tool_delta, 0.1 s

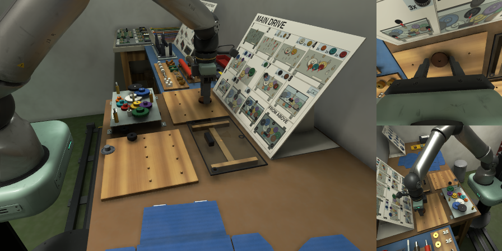R 51 335 728, 0 100 0, 10 0 -99, 52. Base. Camera 362, -1 53 85, 100 2 0

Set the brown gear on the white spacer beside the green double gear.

R500500503500500500500
